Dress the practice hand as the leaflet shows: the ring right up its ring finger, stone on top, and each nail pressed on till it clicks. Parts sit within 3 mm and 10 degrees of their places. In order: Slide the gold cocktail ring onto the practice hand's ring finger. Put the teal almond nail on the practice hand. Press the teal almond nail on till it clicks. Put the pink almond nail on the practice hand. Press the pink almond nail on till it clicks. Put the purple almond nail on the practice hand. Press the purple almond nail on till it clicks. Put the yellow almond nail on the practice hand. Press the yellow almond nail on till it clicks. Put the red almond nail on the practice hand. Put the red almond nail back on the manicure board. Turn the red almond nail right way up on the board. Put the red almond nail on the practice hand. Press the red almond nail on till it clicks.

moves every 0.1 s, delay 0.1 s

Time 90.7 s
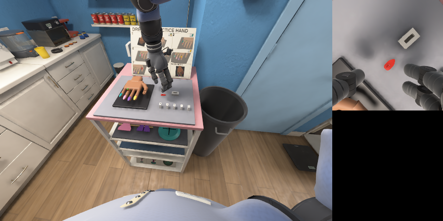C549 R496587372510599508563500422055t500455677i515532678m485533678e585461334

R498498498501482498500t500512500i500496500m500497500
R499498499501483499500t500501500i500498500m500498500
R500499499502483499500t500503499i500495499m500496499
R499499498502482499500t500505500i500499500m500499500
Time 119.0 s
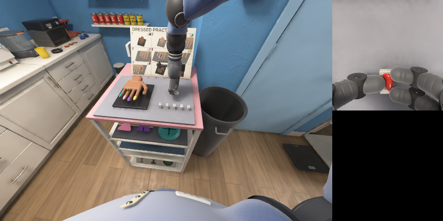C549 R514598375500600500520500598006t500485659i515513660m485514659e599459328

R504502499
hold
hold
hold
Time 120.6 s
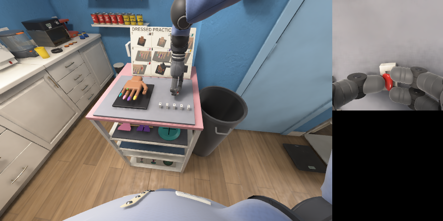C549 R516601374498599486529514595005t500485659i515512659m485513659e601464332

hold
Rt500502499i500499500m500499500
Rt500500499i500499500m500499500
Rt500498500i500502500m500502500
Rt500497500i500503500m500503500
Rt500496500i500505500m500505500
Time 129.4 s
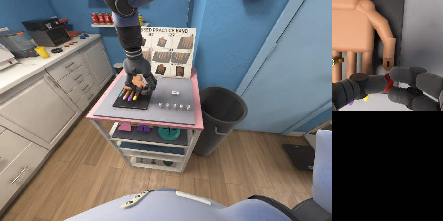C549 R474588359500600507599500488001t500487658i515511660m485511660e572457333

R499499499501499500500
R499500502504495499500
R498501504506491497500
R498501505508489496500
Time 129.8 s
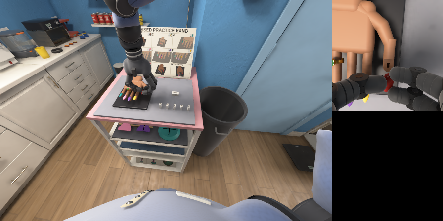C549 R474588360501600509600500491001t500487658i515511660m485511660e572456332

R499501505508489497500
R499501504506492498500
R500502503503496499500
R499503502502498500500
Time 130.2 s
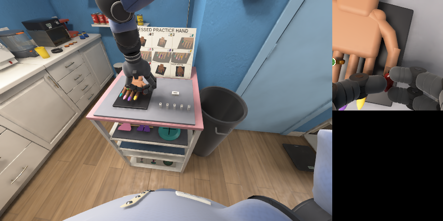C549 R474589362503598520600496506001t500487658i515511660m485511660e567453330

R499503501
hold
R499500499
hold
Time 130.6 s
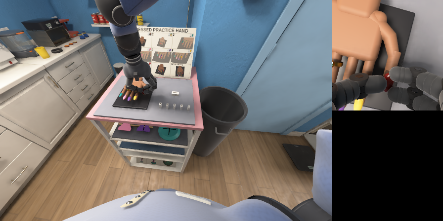C549 R474590363502598521600496507001t500487658i515511660m485511660e567454330

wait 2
R499501499
hold
R499501500499500500500
R499501500
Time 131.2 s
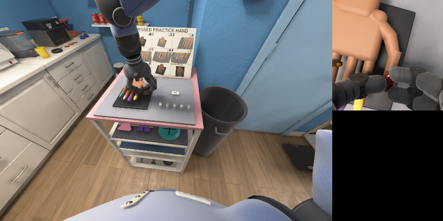C549 R474591363502598521600496507001t500487658i515511660m485511660e567454330

R499501499
hold
R499500499
Rm500498499
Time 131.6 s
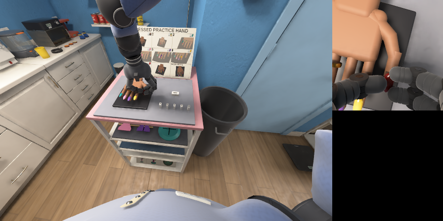C549 R474591364502598520600496507001t500487658i515512660m485511659e567455331

hold
hold
R499501499
hold
hold
R499499499
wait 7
Rt500501499i500499499m500499499
Ri500499500m500499500
Rt500499500i500501500m500501500
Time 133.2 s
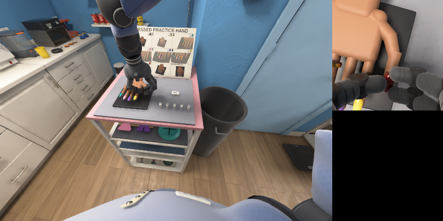C549 R474591364502598520600496507002t500487658i515512660m485511659e567455331

Rt500497500i500503500m500503500
Rt500496500i500504500m500504500
Rt500495500i500506500m500505500
Rt500495500i500507500m500506500
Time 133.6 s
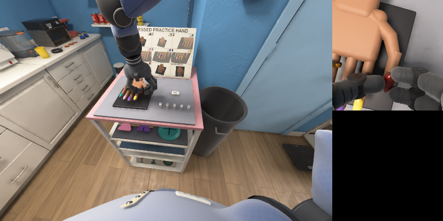C549 R474592364502598520600496507008t500484658i515514660m485514659e567455331

Rt500496500i500505500
hold
Rm500501501
hold
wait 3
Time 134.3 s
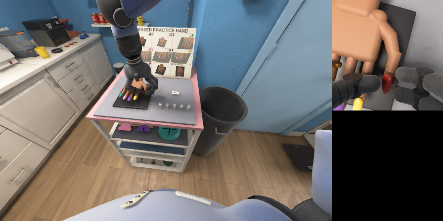C549 R474592364502598520600496507018t500479658i515520660m485519660e567455331

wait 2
R499495499
R499491499500501499500
R502491499497504500500
R505494499493508500500
R508496501491512500500
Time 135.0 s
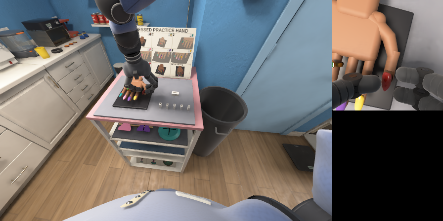C549 R475589363503598519600496505018t500479658i515520660m485519660e568454330

R508498501490513500500
R506500500492509500500
R503502499495505500500
R501501499
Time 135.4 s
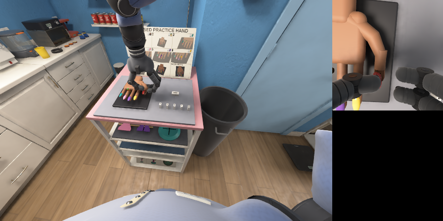C549 R478588364504600506599496490018t500479658i515520660m485519660e572458334

hold
hold
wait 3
R499500499
hold
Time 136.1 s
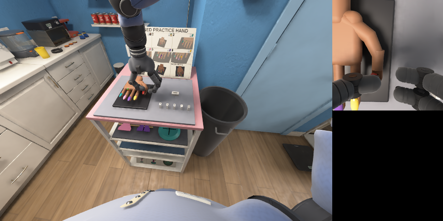C549 R479589364504600503599496487018t500479658i515520660m485519660e573459334

hold
R500499499
R501499499
hold
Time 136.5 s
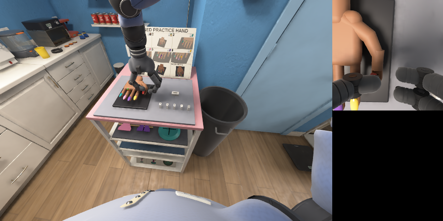C549 R479589363504600503599496487018t500479658i515520660m485519660e573459334

hold
hold
R499500499
hold
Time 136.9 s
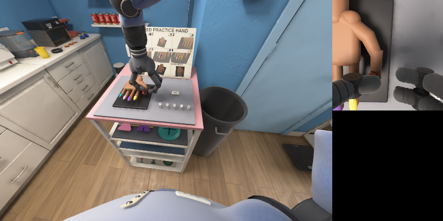C549 R479589363504600503599496487018t500479658i515520660m485519660e573459334

R500500499
Rt500499501
R500500499
R500500499
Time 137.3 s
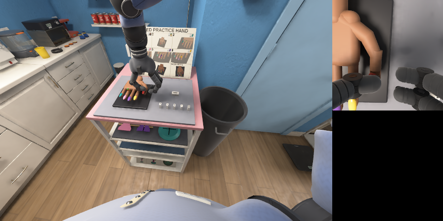C549 R480590364504600503599496487018t500479658i515520660m485519660e573459334

R501500499
hold
Rt500499501
hold
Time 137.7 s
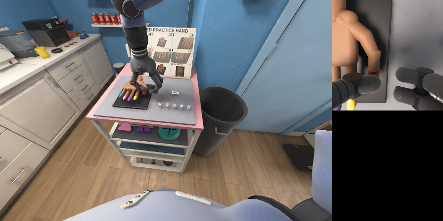C549 R480590364504600503599496487018t500479658i515520660m485519660e574459334

hold
R496497499502500498500
R493497499503500496500
R493500499502500496500
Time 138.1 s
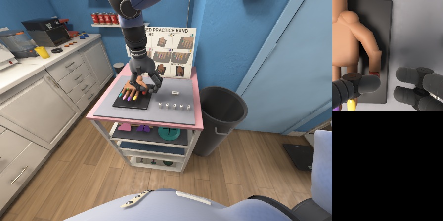C549 R480590364505600504599495487019t500478659i515520660m485519660e572458334

R496504500501501497500t500500499
R498506500
R498506499
R498507499t500500502e496503503
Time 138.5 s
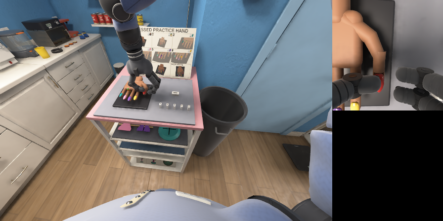C549 R478591364509599506599491487017t500480657i515520660m485519660e567458334

R498508499t500499503
R499507498
Rt500496505
Rt500494506
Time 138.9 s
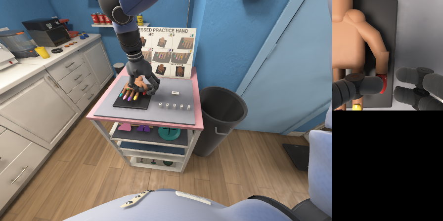C549 R477592364509599506599492486014t500483655i515520660m485519660e566458335

Rt500493507
Rt500493508
Rt500492508
R501504498t500486509i500505500m500505500
R501497498501499501500t500475508i500513501m500514500
R500486497503499503500t500471507i500514500m500514500
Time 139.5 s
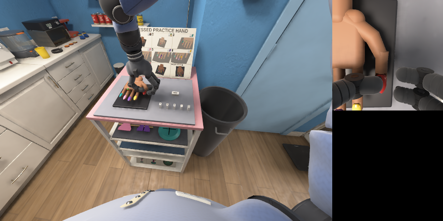C549 R477592364509599506599492486016t500482656i515521660m485520660e566458335

R496471493505500507500t500472505i500510500
R490458486507500510500t500496499m500505500e532484480
R485454478508499511500t500507497e530482477
R481456473508499511500t500511496e526485479
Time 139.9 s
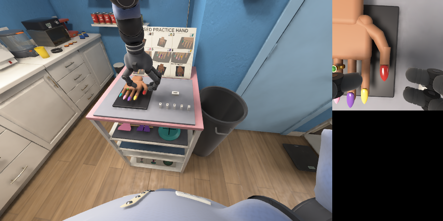C549 R475581361499599513599503487059t500452663i515534660m485534660e576453328

R480463475507499511500t500507497e522489483
R482470479505499509500
R487477484504499507500
R491485488502499505500
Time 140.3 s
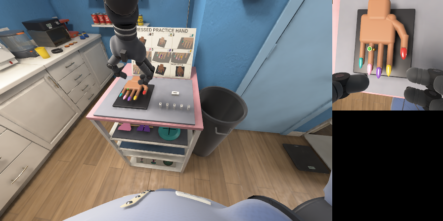C549 R468566352485596523598518489049t500463659i515534660m485535660e584447320

R495492494
hold
R499499499500500500500
hold
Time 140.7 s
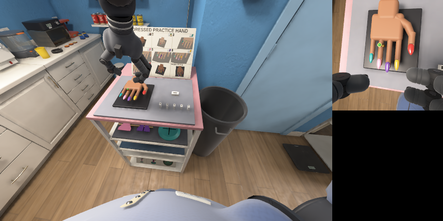C549 R465560349479594526597524491048t500464658i515534660m485535660e587446319

hold
R499500499
hold
hold
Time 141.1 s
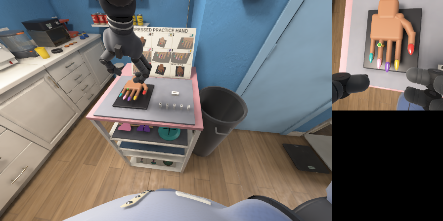C549 R465560348479594526597524491048t500464658i515534660m485535660e587446318

hold
hold
hold
hold
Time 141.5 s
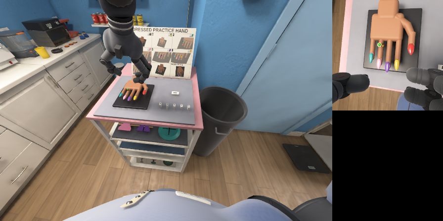C549 R465561348479594526597524491048t500464658i515534660m485535660e587446319

hold
hold
hold
hold
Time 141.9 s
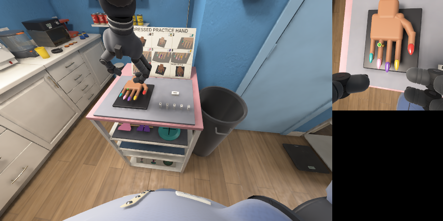C549 R465561348479594526597524491048t500464658i515534660m485535660e587446318

done
